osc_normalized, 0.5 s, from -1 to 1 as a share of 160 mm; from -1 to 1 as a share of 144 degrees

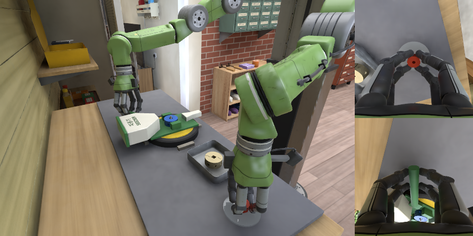R 662 -234 67, 9 18 -98, -90 -42 -15, 16, tips 18 -16 146, 18 17 146, -18 17 146, -18 -16 146. L 623 284 43, 0 1 -100, 61 79 0, 3, tips 19 11 146, 18 -8 148, -18 -13 147, -18 9 148. Base. Camera 893 444 411, -49 -73 -48, -82 57 -3

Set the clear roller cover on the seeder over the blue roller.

[0.000, 0.000, 0.000, 0.000, 0.000, 0.000, 0.97, 0.000, 0.000, 0.000, 0.000, 0.000, 0.000, 0.000, 0.000, 0.000, 0.000, 0.000, 0.000, -0.026, -0.141, 0.520, 0.000, -0.001, 0.112, 1.00, -0.004, -0.035, -0.010, 0.000, 0.046, -0.016, 0.000, 0.049, -0.020, 0.000, -0.050, -0.020, 0.000, 0.000, 0.000]
